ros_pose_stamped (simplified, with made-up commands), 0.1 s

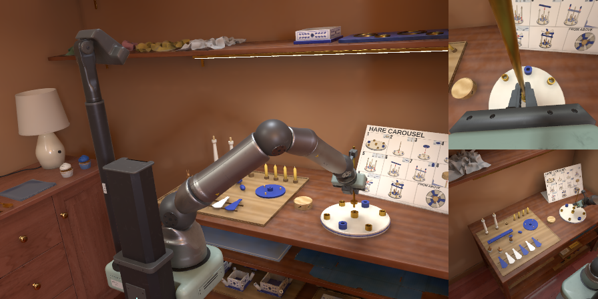R 591 -381 907, 71 1 -71, 2 -100 0, 8. Camera -850 -786 1594, 79 53 -32, 52 -85 -10
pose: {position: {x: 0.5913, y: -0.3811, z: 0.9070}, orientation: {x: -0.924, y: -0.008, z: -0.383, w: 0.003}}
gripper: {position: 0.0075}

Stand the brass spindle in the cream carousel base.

pose: {position: {x: 0.5909, y: -0.3832, z: 0.9067}, orientation: {x: -0.924, y: -0.007, z: -0.383, w: 0.003}}
gripper: {position: 0.0000}
